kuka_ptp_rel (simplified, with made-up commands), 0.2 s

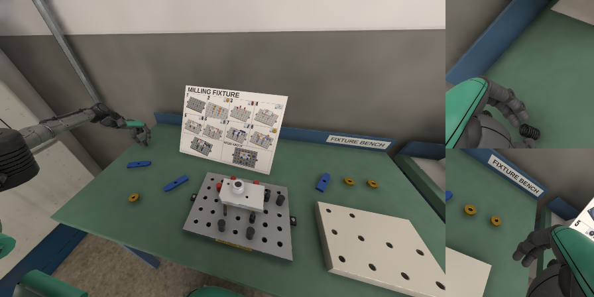R joints 81 113 -71 131 77 -59 36, 380 -421 174, 0 0 -100, 98 -18 0, 48, tips 15 15 124, 24 78 126, 6 78 125, -10 40 66, -21 39 60. L joints 86 62 -97 43 126 -48 -48, 587 559 36, 1 -1 -100, -97 26 -1, 21, tips 15 -28 125, 23 -64 126, 6 -64 126, -10 -40 66, -22 -40 59. Torso joints 272. Base. Head 15 35. Camera 127 23 475, 73 21 -65, 26 -97 -2

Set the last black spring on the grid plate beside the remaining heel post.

R: GRIP(48.0)
L: PTP_REL {A1 0.01, A2 0.02, A3 -0.01, A4 0.05, A5 -0.01, A6 0.02, A7 0.01}
L: GRIP(17.2)
L: SET_thumb({thumb_x -0.2, thumb_y -2.0, thumb_z -0.1})
L: SET_index({index_x 0.0, index_y 3.4, index_z 0.0})
L: SET_middle({middle_x 1.0, middle_y 3.4, middle_z 0.0})
